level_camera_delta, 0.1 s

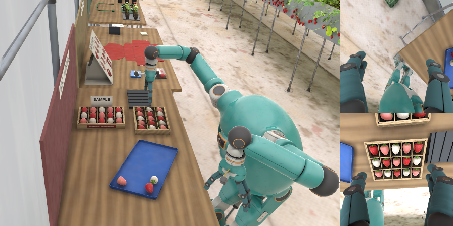R -40 849 1669, 0 100 0, -14 0 99, 126, tips 0 -75 146, 12 74 146, -12 74 147. L 257 802 876, 0 100 0, -82 0 57, 126, tips 0 75 145, 12 -74 147, -12 -74 147. Camera 1027, 4 50 87, 100 -8 0

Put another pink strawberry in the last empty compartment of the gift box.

done
